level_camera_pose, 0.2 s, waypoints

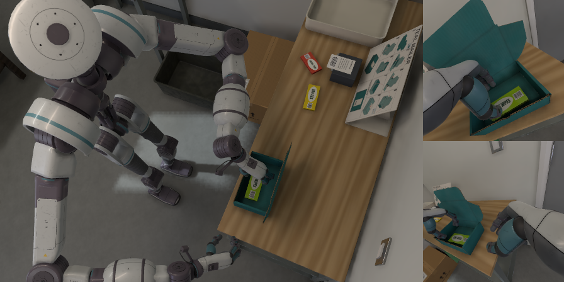R -123 1588 179, 18 69 70, 97 0 -25, 32, tips 21 32 153, 29 84 155, 6 84 154. L 0 1646 445, 1 100 0, -93 1 36, 59, tips 22 -20 153, 30 -100 155, 6 -99 154. Base. Camera 2535, -11 93 35, 99 11 0
R469897295518569570597500475032t500500500i500500500m500500500 L500912361501600500407501536059t500500500i500500500m500500500 B500500500

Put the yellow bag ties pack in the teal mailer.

L501906371500600501407500536068t500505500i500498500m500498500
